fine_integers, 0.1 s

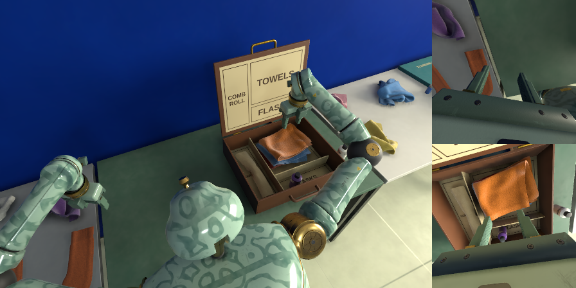R 522 -468 227, 9 -5 -99, -2 -100 5, 52. L 477 296 214, 10 0 -100, -49 -87 -5, 59. Base. Camera -30 48 924, 62 -22 -75, -38 -92 -5
52228,-46844,22685,30862,-200,1415,5152,47724,29626,21414,-30105,7913,-1478,5860,0,0,0

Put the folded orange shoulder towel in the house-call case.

51714,-48103,19729,30830,-188,1102,4814,47736,29608,21409,-30104,7912,-1472,5860,14,0,1
